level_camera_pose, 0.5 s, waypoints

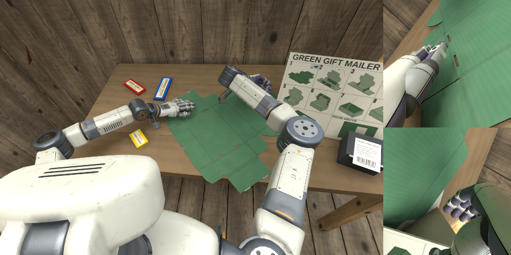R 260 631 615, 83 45 -34, 13 42 90, 57, tips 15 11 124, 21 83 126, 4 83 125, -12 83 121, -28 85 109. L -138 747 612, 20 97 13, -82 24 -52, 30, tips 55 -104 74, 26 -144 97, 4 -153 102, -18 -145 98, -40 -122 85. Base. Camera 1533, -8 80 60, 100 10 0
R565658404583545466513542590057t500500500i500500500m500500500r500500500l500500500 L466687403520597513418524448030t500500500i500500500m500500500r500500500l500500500 B500500500

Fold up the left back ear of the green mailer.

Rt500500501l500499500 L466696403520597513418524448030i501500500
